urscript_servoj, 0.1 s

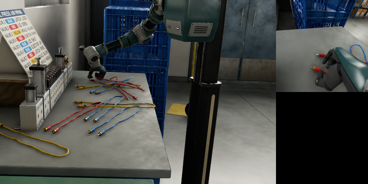R joints -13 60 -8 89 24 -98 168, 295 -595 19, 20 -37 -90, -88 -47 -1, 12, tips 18 28 106, 17 67 108, 6 43 74, -10 40 66, -21 39 60. Torso joints 762. Base. Camera 758 1225 492, -37 -89 -28, -93 37 5
servoj([-0.2195, 1.0439, -0.1345, 1.5578, 0.4257, -1.7067, 2.9299])
rq_move(222)
set_thumb([0.018, 0.028, 0.106])
set_index([0.017, 0.067, 0.108])
set_middle([0.006, 0.043, 0.074])
set_ring([-0.010, 0.040, 0.066])
set_little([-0.021, 0.039, 0.060])
set_torso([0.762])
set_base([0.000, 0.000, 0.0000])

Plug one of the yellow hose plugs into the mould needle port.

servoj([-0.1888, 0.9783, -0.1274, 1.4978, 0.3499, -1.6754, 2.8733])
rq_move(221)
set_middle([0.006, 0.043, 0.075])
set_ring([-0.010, 0.040, 0.065])
